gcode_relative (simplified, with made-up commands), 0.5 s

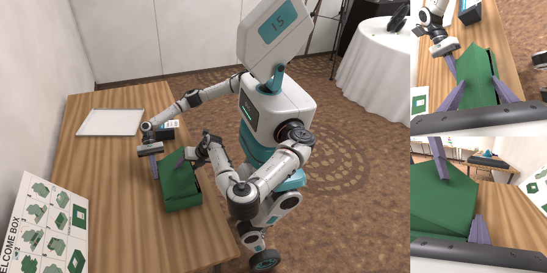R 562 -26 51, -6 87 -50, 100 8 1, 0. L 417 10 127, 38 -40 -84, -92 -7 -38, 79. Base. Camera 496 769 953, -17 -74 -65, -98 22 0

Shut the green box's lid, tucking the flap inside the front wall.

T2 G91 G1 X5.0 Y0.2 Z-15.9 A-1.1 B10.6 C-0.2 S87.6
